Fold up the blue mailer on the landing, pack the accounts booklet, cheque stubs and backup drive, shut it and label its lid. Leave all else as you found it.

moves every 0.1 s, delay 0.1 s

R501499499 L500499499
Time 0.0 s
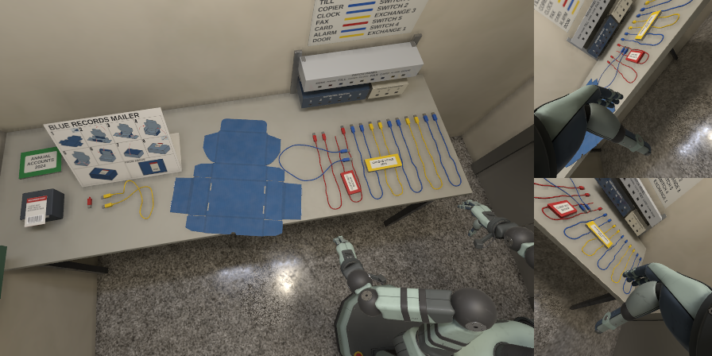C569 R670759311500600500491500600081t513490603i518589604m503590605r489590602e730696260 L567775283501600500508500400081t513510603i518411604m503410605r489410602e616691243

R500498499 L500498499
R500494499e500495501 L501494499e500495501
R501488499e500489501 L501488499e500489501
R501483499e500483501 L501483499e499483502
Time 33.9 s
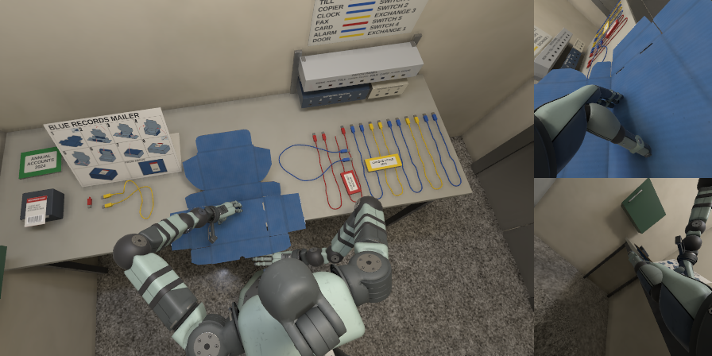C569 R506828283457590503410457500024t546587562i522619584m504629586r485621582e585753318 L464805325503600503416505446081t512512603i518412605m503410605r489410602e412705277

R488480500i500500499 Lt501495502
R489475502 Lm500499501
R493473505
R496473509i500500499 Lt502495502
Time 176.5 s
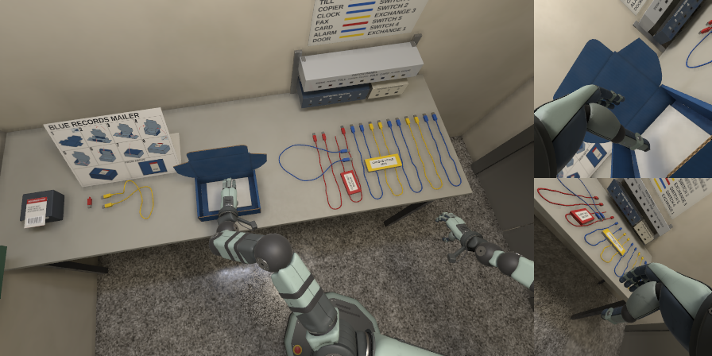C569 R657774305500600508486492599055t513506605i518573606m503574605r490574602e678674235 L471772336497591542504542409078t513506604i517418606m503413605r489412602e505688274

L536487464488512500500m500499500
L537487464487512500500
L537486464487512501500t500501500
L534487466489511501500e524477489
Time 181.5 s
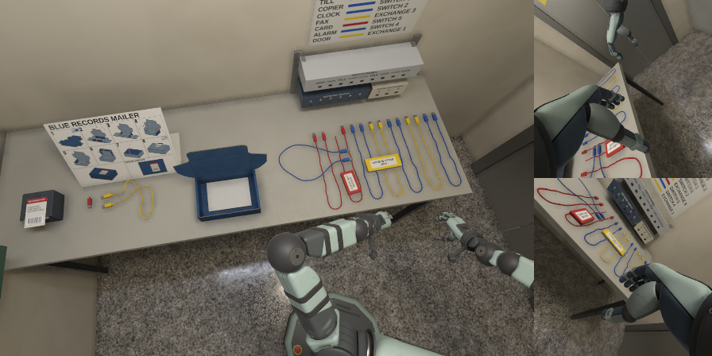C569 R657774306500600508486492599055t513506605i518573606m503574605r490574602e678674235 L592763303500600500408500460081t512508604i517416606m503413605r489413602e511682273

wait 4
L499500499
hold
L499500499
hold
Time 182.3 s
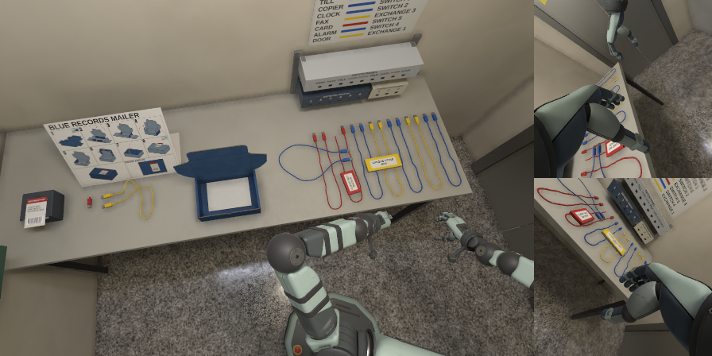C569 R657774306500600508486492599055t513506605i518573606m503574605r490574602e678674235 L592763303500600500408500460081t512508604i517416606m503413605r489413602e510682273

hold
hold
Re510506499
R499499499e523514497
Re528519495
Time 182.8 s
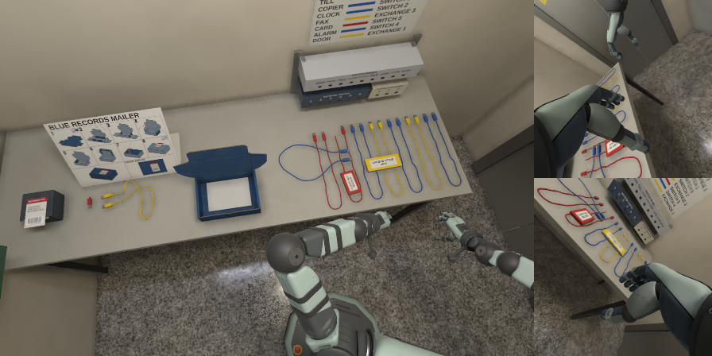C569 R657774306500600508486492599055t513506605i518573606m503574605r490574602e680675234 L592763303501600500408500460081t512508604i517416606m503413605r489413602e510682273

Re527522495
R500499499e526524496
Re524525497
Re521525497
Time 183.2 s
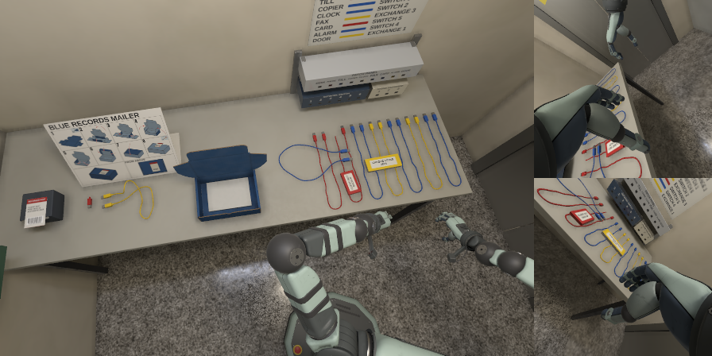C569 R657774306500600508486492599055t513506605i518573606m503574605r490574602e692684232 L592763303500600500408500460081t512508604i517416606m503413605r489413602e510682272

R499499499e518526498
Re515524498
hold
hold
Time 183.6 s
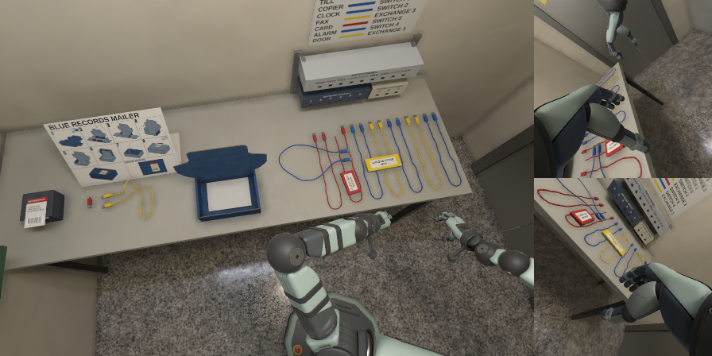C569 R657774305500600507486493599055t513506605i518573606m503574605r490574602e700695230 L592763303500600500408500460081t512508604i517416606m503413605r489413602e510682273

hold
hold
B501501501
B507503505
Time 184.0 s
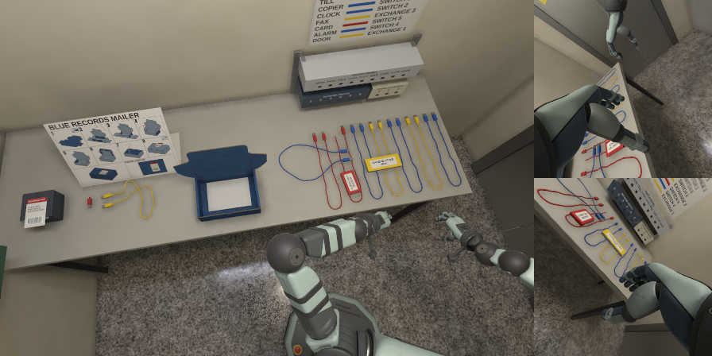C569 R657774305500600507486493599055t513506605i518573606m503574605r490574602e700696230 L592763303500600500408500460081t512508604i517416606m503413605r489413602e510682272

B517505510
B527508516
R500502504500500500500 B535511521
R499501503 B541514524
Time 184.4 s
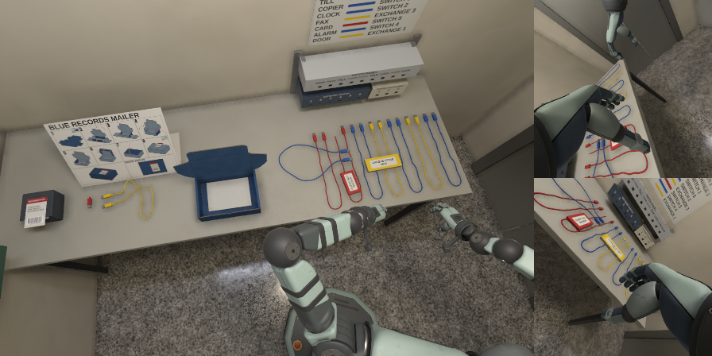C569 R652774316499600508482492598055t513506605i518573606m503574605r490574602e699696241 L588763311500600500410500456081t512508604i517416606m503413605r489413602e508682277

B545516527
B547517529
B548516529
B546515528
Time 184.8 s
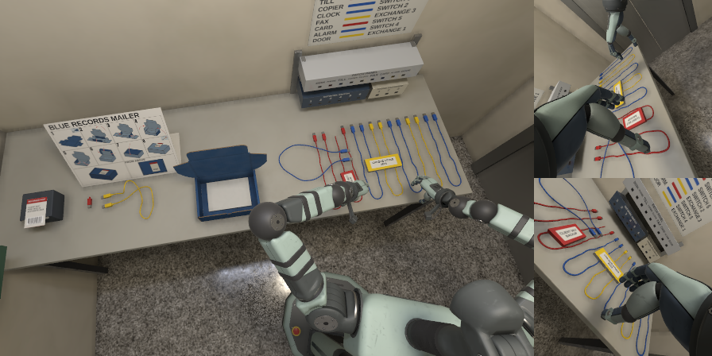C569 R640774343499600508474492596055t513506605i518573606m503574605r490574602e693696270 L576763333500600500414500449081t512508604i517416606m503413605r489413602e500682291

B542514526
B536513522
B529510518
B520507513
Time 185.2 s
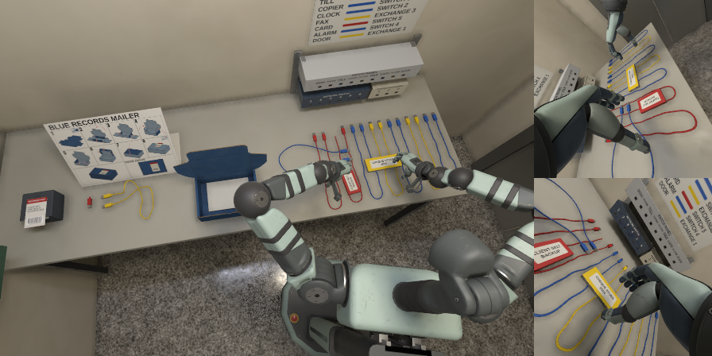C569 R627774366498600507467492594055t513506605i518573606m503574605r490574602e686696298 L564764351501600500418500443081t512508604i517416606m503413605r489413602e491682303

B511503507
hold
hold
hold
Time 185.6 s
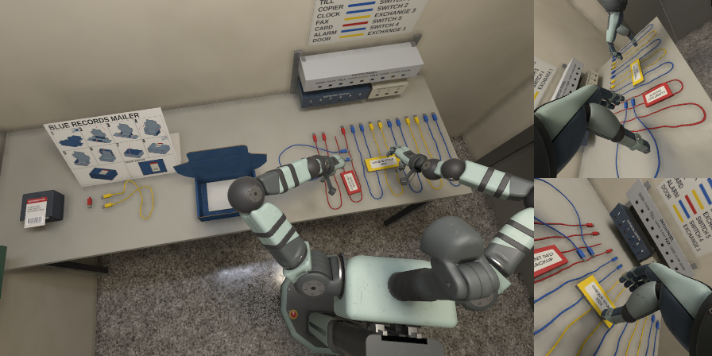C569 R624774370498600508465492593055t513506605i518573606m503574605r490574602e683695306 L561763354501600500419500441081t512508604i517416606m503413605r489413602e488682307

hold
hold
hold
hold
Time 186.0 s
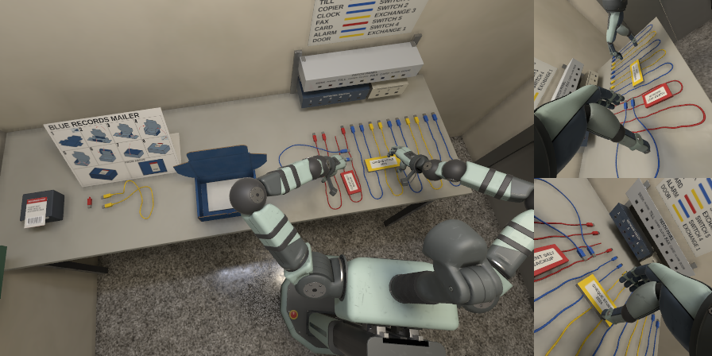C569 R624774370498600508465492593055t513506605i518573606m503574605r490574602e683696306 L561763354500600500419500441081t512508604i517416606m503413605r489413602e488682307

hold
hold
hold
R501509510498504500500t500495500i500505500m500504500r500504500 L516513503500506500500
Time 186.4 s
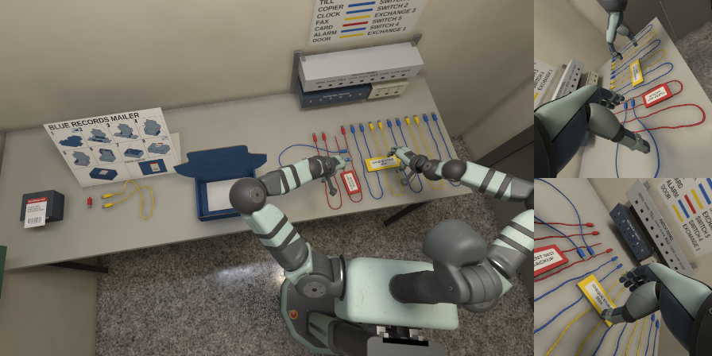C569 R624774370498600508465492593055t513506605i518573606m503574605r490574602e683696306 L561763354500600500419500441081t512508604i517416606m503413605r489413602e488682307

R502518520497507499500t500492500i500508500m500507500r500508500 L531526506500512500500
R503523525497508499500t500489500i500510500m500510500r500510500 L537532508500514500500
R503522524497509499500t500490499i500507500m500510500r500509500 L538531507500514500500
R502521517497507499500i500506499r500507500 L537530504501515500500
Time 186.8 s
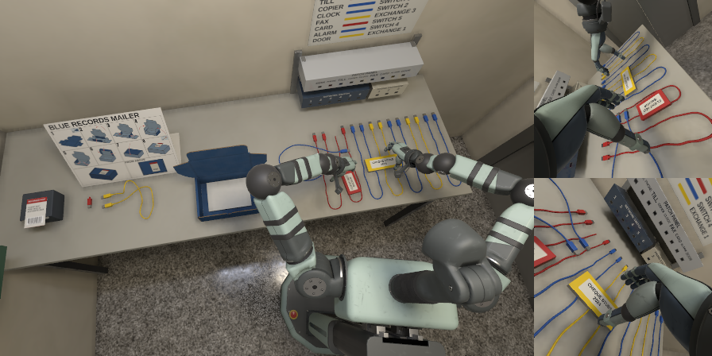C569 R625782379500600503475497597074t513496605i518583606m503582605r490583602e677699312 L574775357500600499410500456081t512508604i517416606m503413605r489413602e498686317

R501520511498505499500t500497499 L535529503501514500500
R501520505 L527530502500510500500
R500520502500501500500 L518531502500507499500
R500519500500501500500 L508531501
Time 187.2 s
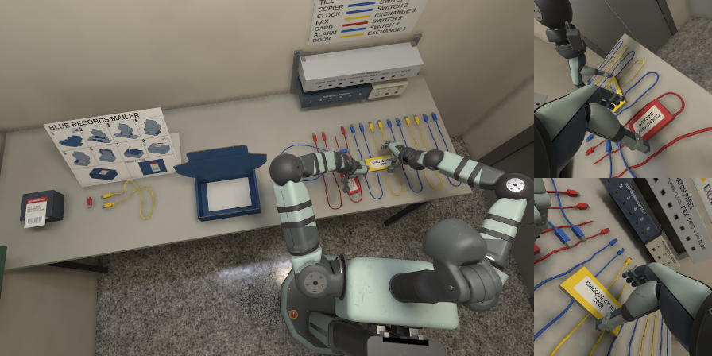C569 R626792384501600500481500598081t513492604i518587605m503587605r489588602e671704318 L587788359500600499404500473081t512508604i517416606m503413605r489413602e513694329

R499517499 L501528500e505524509
R500510499 L499516499501500500500
R500503499
L500499499
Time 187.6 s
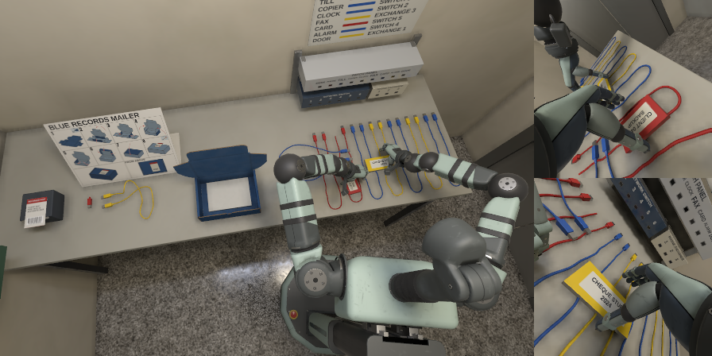C569 R626798384501600500482500598081t513491604i518587605m503587605r489588602e670708319 L589798359501600500403500475081t512508604i517416606m503413605r489413602e516703333

R500499498
R499500499t500505501i500496501m500498500r500499500 L499500499t500497500m500502500r500501500
R495505499t500508501i500493501m500495500r500496500 L499504499t500494501i500501500m500505500r500504500
R491510498 L499508499t500494500r500504500
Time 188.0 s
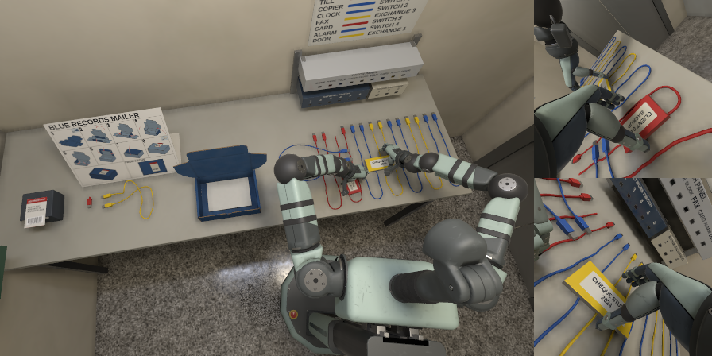C569 R626798384501600500482500598079t513494604i518585605m503586605r490587602e670709319 L589798359500600500403500475078t513506604i517416606m503414605r489414602e516703333

R493512498t500505500i500496500m500495500r500496500 L499510499t500495500m500505500r500504500
R498512499t500504500i500497500m500495500r500496500 L500511499t500496500m500505500r500504500
R500510499t500504500i500497500m500495500r500496500e500512502 L500510498t500495500m500505500r500504500
R500507499t500504500i500497500m500495500r500496500e502510500 L500508498t500495500i501493498m500505500r500504500
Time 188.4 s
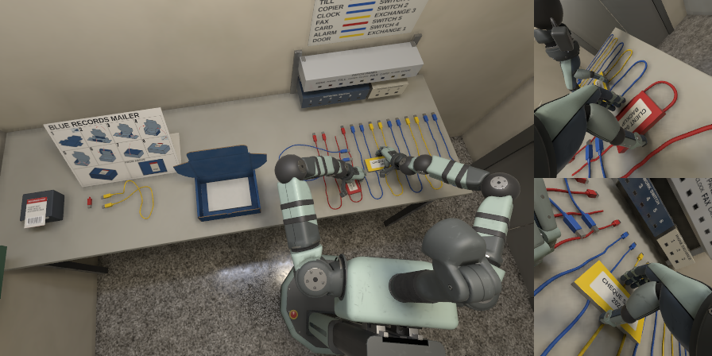C569 R624804384501600500482500598066t513501605i518579606m503580605r490582602e668712321 L589803359501600500403501475066t513500605i517421607m503421605r489419602e517706334

Rt500504500i500497500m500495500r500496500e499505501 Lt500496500i501492498m500505500r500504500
R500500499t500504500i500497500m500495500r500496500 Lt500496500m500505500r500505500
Rt500499500i500497500m500495500r500496500 Lt500496500m500505500r500505500
Ri500497500m500495500r500496500 Lt500496500m500505500r500505500
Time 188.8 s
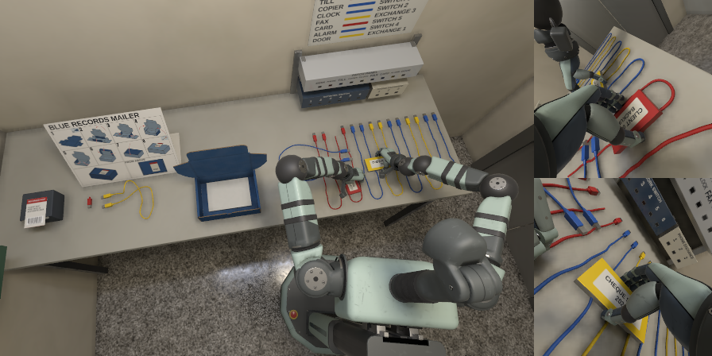C569 R624805384501600500482500598057t513505605i518575606m503574605r490577602e668714321 L589804359501600500403500475062t513495605i518414605m503427605r490425602e517708334

Ri500497500m500501500r500496500 Lt500496500m500505500r500505500
Ri500496500m500502500r500495500 Lt500493500i500504501m500502500r500499500
Rm500502500r500495500 Lt500485499i499509502m500503499
R500498499i500501500m500499500r500495500 Lt501478497i499512503m500506499
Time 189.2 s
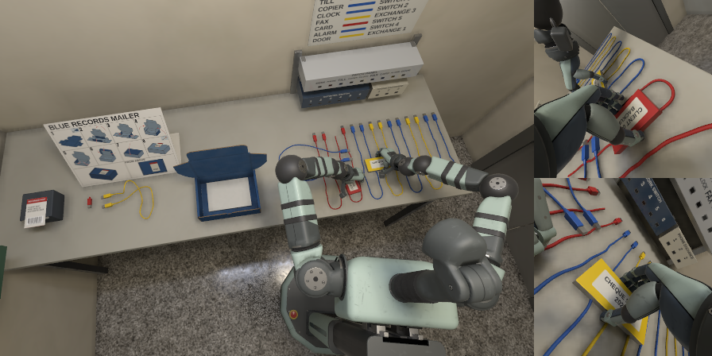C569 R624805384501600500482500598058t513502605i518571606m503574605r490572602e668714321 L589804359501600500403501475058t513493605i518415606m503428606r489428602e517708334

Rt500509500i500498500m500497500 L500498499
Rt500517499i500493499m500495499 Lt500482497i500508501m501514498r500504500
Rt501523498i500489499m500494499r500497499 L500499499t499484497m501516497r500505500
Ri500489499 Li500506500
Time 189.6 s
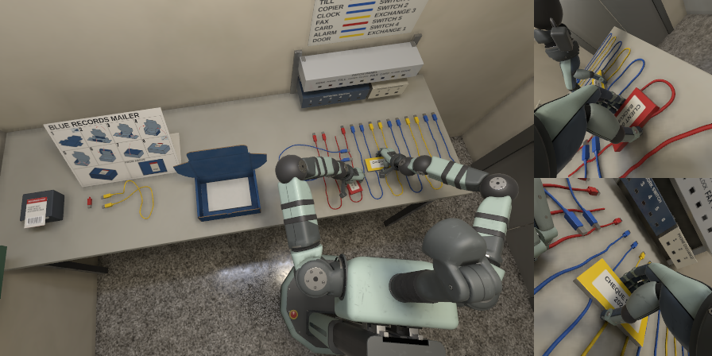C569 R624805384501600500482500598054t513505605i518571605m503571605r489570602e668714321 L589804359501600500403501475050t514487605i517424608m503426606r489426602e517708334

Rt500523497i500486498m500492499 Lt499482497i500504500r500505500
Rr500496500
hold
Ri499487499m500494499
hold
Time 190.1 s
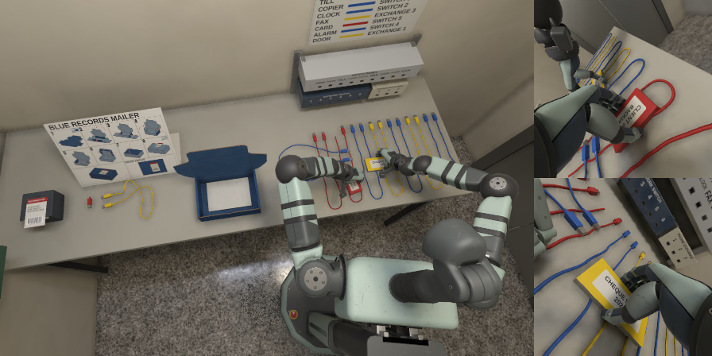C569 R624805384501600500482500598053t514505604i518570605m503570605r489570602e668714321 L589804359501600500403501475050t514489605i517425607m503427605r489428602e517708334

Lt498481496m501513498
hold
hold
R500492499 L499492499
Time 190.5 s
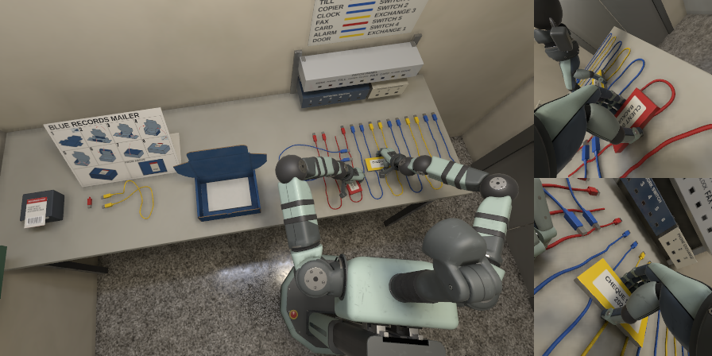C569 R624805384501600500482500598053t514505604i517571605m503570605r489570602e668714321 L589804359501600500403501475050t514489604i517425607m503427605r489428602e517708334

R500484499 L499483499
R499471499 L499469499
R498462497 L497458497500499500500
R492459490500501500500t499523498r501496500 L485459496500494500500t497481497r501504500
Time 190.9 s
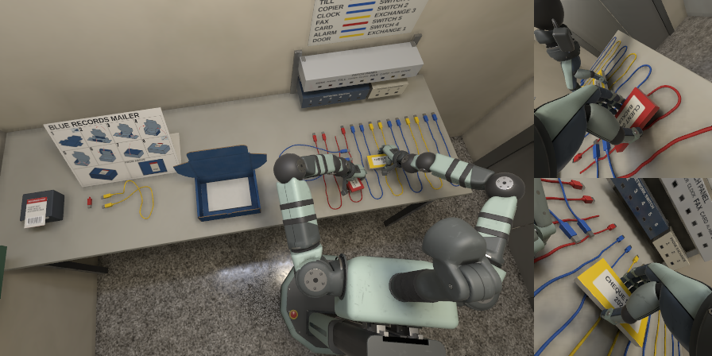C569 R624796384501600500482500598053t514505604i517571605m503570605r489570602e669709320 L588795360500600500403500475050t514489604i517425607m503427605r489428602e516702332

R485464481500502500500 L470467494500489500500e468480482
R476474473500504500500 L458477492500486499500
R471484468500505500500 L453485491501484499500r500501500
R469488466500506500500e478489505 L451489491501483499500m501515497r500499500
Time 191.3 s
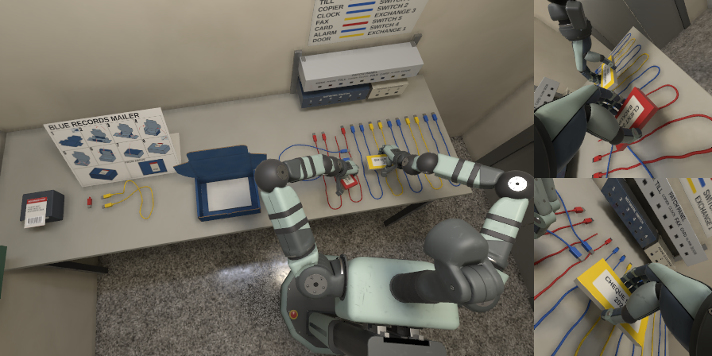C569 R616783375500600500486500599053t513505605i517570605m503570605r489570602e667699318 L574782357501600501409501458050t512489604i517425607m503426606r490430602e502692324

R470488466500506500500e473489505 L452489492500483499500
R471488465500505500500e468486504 L452489491500483500500
R471488465500505500500e464486503 L453489491500483500500t501481497
R470488465500506500500e461487502 L453489491501483500500
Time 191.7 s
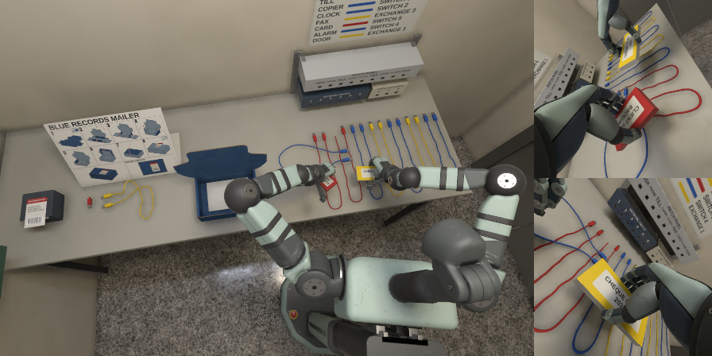C569 R602778361500600501495499600053t513505605i517570605m503570605r490570602e656692319 L553777354502600502424503436050t511488604i517425607m504426606r490430602e484691310

R473490467500506500500e460484498 L456490491501485500500
R484494479e473488496 L474493494500491500500
Re491496498
hold
